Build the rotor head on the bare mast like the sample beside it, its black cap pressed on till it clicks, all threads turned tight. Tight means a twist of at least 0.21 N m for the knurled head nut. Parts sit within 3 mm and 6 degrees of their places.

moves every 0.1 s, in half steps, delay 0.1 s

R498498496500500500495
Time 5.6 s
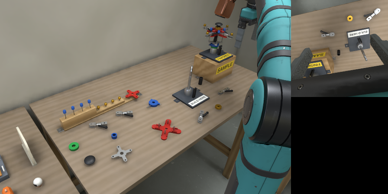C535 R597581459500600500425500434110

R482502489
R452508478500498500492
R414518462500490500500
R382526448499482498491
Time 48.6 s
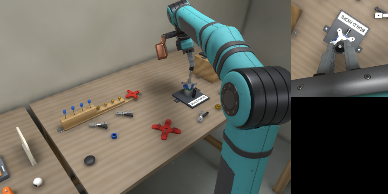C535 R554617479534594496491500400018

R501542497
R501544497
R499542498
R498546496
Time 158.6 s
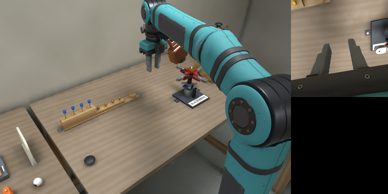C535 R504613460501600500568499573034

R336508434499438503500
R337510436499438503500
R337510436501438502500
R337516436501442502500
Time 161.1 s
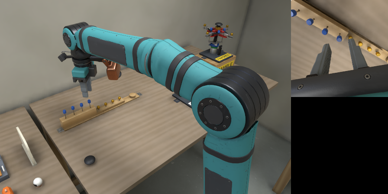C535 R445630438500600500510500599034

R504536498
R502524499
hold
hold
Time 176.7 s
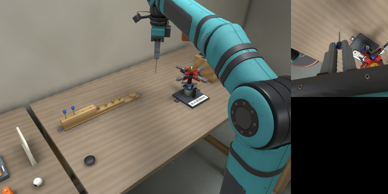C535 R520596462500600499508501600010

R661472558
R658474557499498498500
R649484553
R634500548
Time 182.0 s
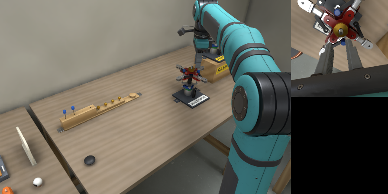C535 R556613475502600500505500600024

R364484443498482501500
R353498438498476501504
R347506436499472503500
R345510435501470502503
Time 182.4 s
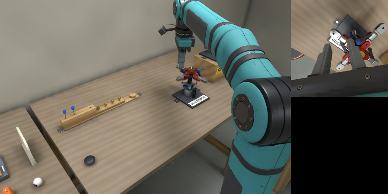C535 R533611467502600500493500600031

R342512434501468502500
R342510434501468502500
R342512434499468503500
R342512434499470503500
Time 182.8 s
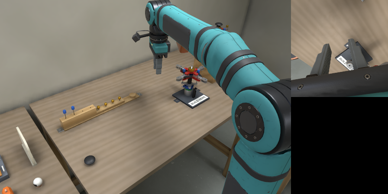C535 R508613457502600501476500597034

R342512434499470503500
R342512434499470503500
R343512436499468503500
R343512436499468503500
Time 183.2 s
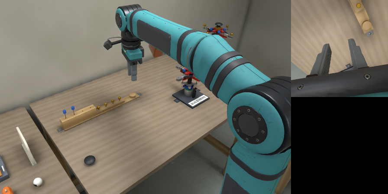C535 R483615446501600501460500592034

R343512436499468503500
R343514436499470503500
R343514436499472503500
R345514435499476503500
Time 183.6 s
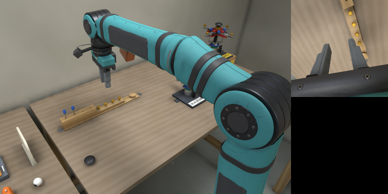C535 R458618436501600501445500584034

R351522438499480503500
R364530443499486503500
R397540457
R431544470
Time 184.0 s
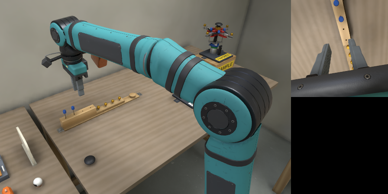C535 R435622427501600500437500578034

R467532485
hold
hold
hold
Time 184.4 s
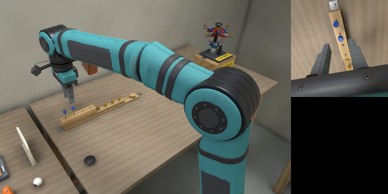C535 R431626425500600500437500578034

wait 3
R503500501
hold
hold
R503498501
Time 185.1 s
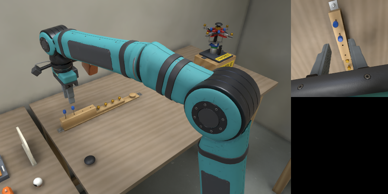C535 R431627426500600500437500578034

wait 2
R505520502
R507542506
R507554506
R506548504
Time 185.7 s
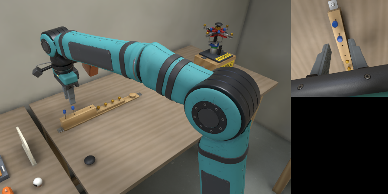C535 R432631426500600500437500578034

R504534500
R504522498
hold
hold
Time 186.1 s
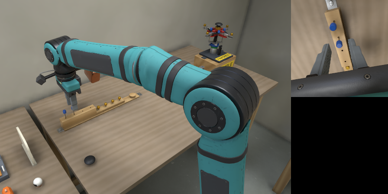C535 R432637427500600500437500578034

hold
R502498499500500500466
hold
hold
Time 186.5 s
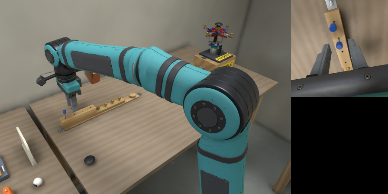C535 R432637427500600500437500578017

hold
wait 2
R502484499
R502468499
R502448499
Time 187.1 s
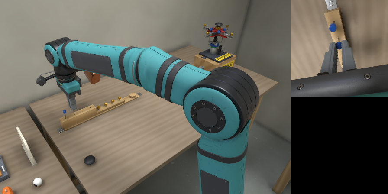C535 R432636427500600500437500578010

R502436499
R502420499
R504408498
R510398502500498500500
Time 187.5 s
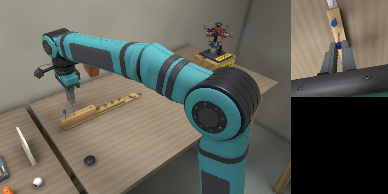C535 R432626427500600500437500578010

R522398505
R542406514500496500500
R560416521500494500500
R584428530500490500500
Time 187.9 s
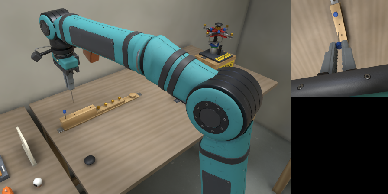C535 R435611428500600500436500577010

R604440536500486500500
R626456544500482500500
R641468550502480499500
R653480555502478499500
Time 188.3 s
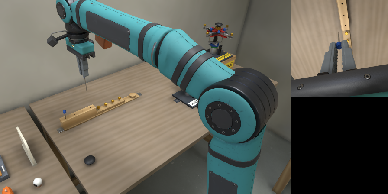C535 R452602434500600500430500572010

R657488556502476499500
R660494557502476499500
R660498557502476499500
R660498557502476499500
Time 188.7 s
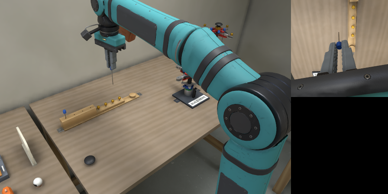C535 R477600443499600500421499562010

R660498557502476499500
R660498557502476499500
R660498557502476499500
R660500557502476499500
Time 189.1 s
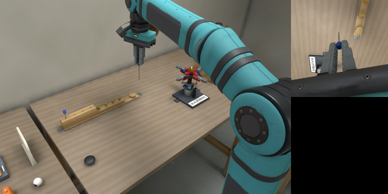C535 R502600452499600500414499551010

R660500557502476499500
R660500557502476499500
R660502557502478499500
R653506555502484499500
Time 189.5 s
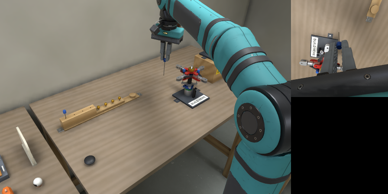C535 R528600462498600501408498539010

R642510551500488500500
R612516539
R581520527
R546518514
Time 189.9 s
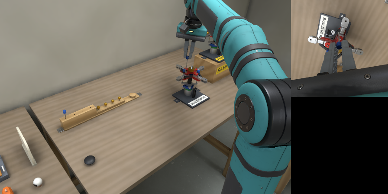C535 R549602470497600500406497533010

R520510506501500497500
hold
hold
hold
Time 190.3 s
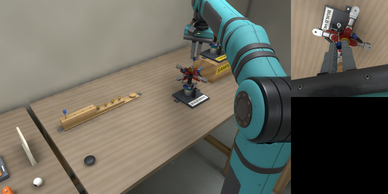C535 R553604471498600501405498532010

hold
hold
R498498496
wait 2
R498500496
R498504496
hold
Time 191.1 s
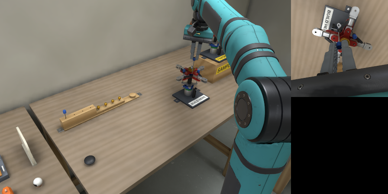C535 R553604471498600501405498532010

hold
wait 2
R499502498
R499506498
R499510498
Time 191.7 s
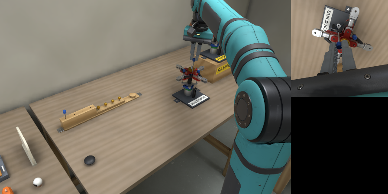C535 R553605471498600501405498532010

R499510498
hold
hold
hold
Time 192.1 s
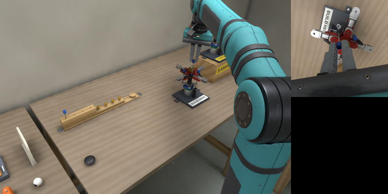C535 R553607471498600501405498532010

R500498496
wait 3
R501520497
R501542497
R501562497502500499500
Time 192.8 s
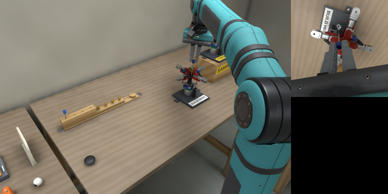C535 R553608471498600501405498532010

R498566496
R498558496
R498546496
R501530497
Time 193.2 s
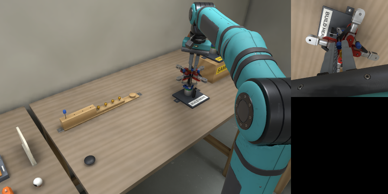C535 R553619471499600501405498532010

R501520497
R501510497
hold
hold
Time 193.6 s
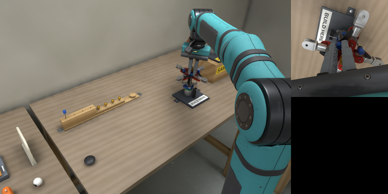C535 R553623471499600501405498532010

hold
R499498498500500500510
R499498498500500500507
hold
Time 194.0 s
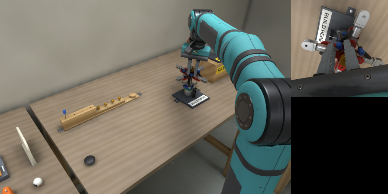C535 R553623471499600501405498532017

hold
R500496496
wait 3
R498476496
R493454494500500500503
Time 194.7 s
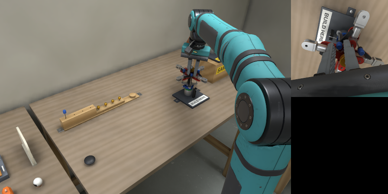C535 R553622471499600501405498532017

R474436487
R452434478500500500505
R418446465
R391462453500500500504
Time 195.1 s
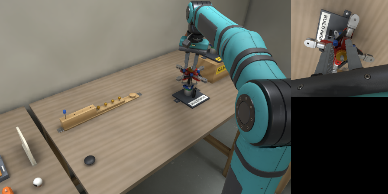C535 R547613469499600501405498532023

R367482444
R355496439500502500503
R350506437
R347510434498502501504
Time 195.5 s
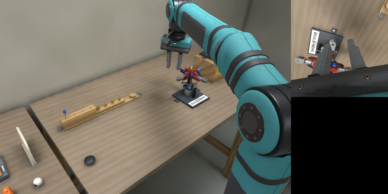C535 R525611460500600501406499533030

R345512435
R345512435
R345512435
R347512434500502500500
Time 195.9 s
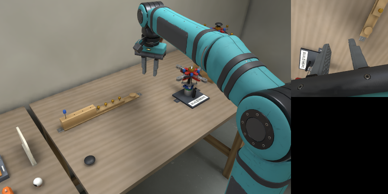C535 R500613450500600501406500533034

R347512434
R345512435
R346512436499502503500
R346514436
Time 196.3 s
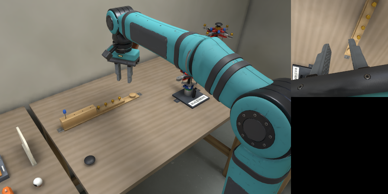C535 R476615440500600501406500534034

R346512436498502501500
R346512436498502501500
R346514436
R348516437
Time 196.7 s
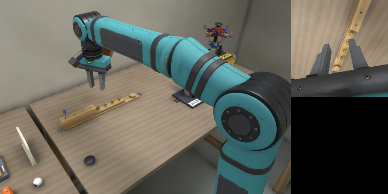C535 R451618430501600501406500535034

R355524439
R367530444
R399540458
R433542474
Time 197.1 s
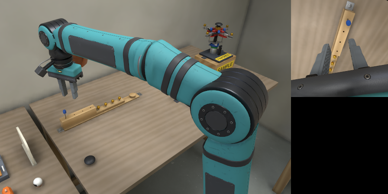C535 R429622421501600501406500535034

R467532486
hold
hold
hold
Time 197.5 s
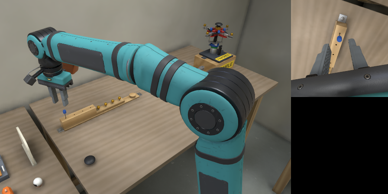C535 R425626419500600500406500535034

R502498499
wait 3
R503498501
R505498502
hold
hold
R502496499
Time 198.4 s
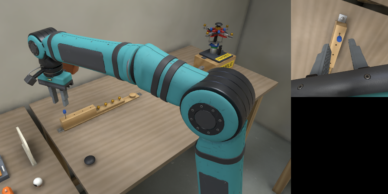C535 R425627420500600500406500535034

hold
hold
R503520503
R507542506
R508554507
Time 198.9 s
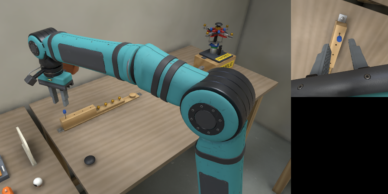C535 R425629420500600500406500535034

R506550504
R505534502
R504522498
R502510499
